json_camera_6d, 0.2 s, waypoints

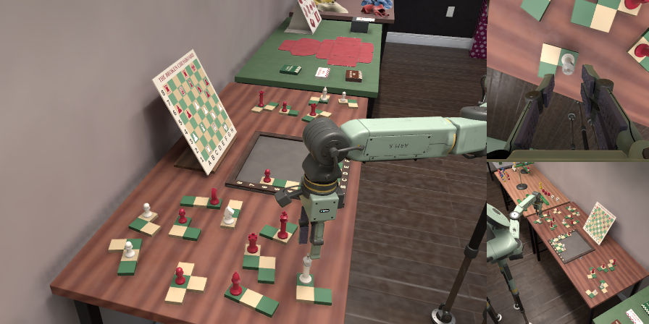R 145 171 888, -1 85 53, -13 -52 84, 36. Base. Camera 731, 1 -85 -53
{"arm": {"position": [0.145, 0.171, 0.888], "rotation": [-0.991, 0.061, -0.118, -0.132, -0.524, 0.841], "gripper": 0.036}, "base": [0.000, 0.000, 0.000]}

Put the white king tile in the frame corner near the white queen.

{"arm": {"position": [0.144, 0.185, 0.897], "rotation": [-0.991, 0.060, -0.117, -0.132, -0.524, 0.841], "gripper": 0.036}, "base": [0.000, 0.000, 0.000]}
